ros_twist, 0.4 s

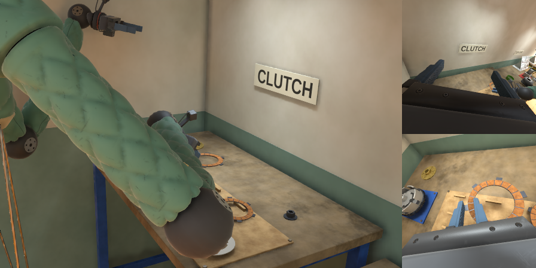R 703 -37 943, 74 26 -62, 27 -96 -8, 22. L 720 349 1299, 74 -65 -18, -66 -75 2, 110. Camera -54 -1024 1416, 59 74 -31, 79 -61 4

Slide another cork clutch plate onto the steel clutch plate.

right_twist: {linear: {x: 0.020, y: 0.159, z: 0.097}, angular: {x: 0.00, y: 0.00, z: -0.21}}
right_gripper: {position: 0.000}
left_twist: {linear: {x: 0.000, y: -0.001, z: 0.000}, angular: {x: 0.00, y: 0.00, z: 0.00}}
left_gripper: {position: 0.110}
